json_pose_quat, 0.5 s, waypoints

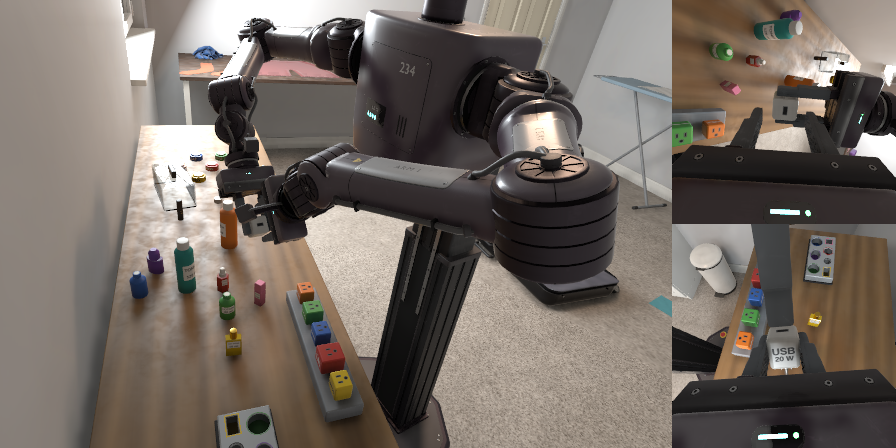R 348 -91 1010, 4 68 -73, 100 -1 5, 33. L 348 -54 1045, 3 -73 -68, -4 -68 73, 52. Base. Camera 635 584 1480, -49 -70 -52, -85 52 11
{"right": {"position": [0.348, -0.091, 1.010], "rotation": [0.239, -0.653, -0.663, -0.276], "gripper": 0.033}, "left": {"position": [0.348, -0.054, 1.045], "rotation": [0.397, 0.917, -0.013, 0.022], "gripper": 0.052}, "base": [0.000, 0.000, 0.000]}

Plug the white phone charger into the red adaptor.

{"right": {"position": [0.349, -0.091, 1.010], "gripper": 0.000}, "left": {"position": [0.348, -0.089, 1.014], "rotation": [0.400, 0.916, -0.010, 0.025]}}
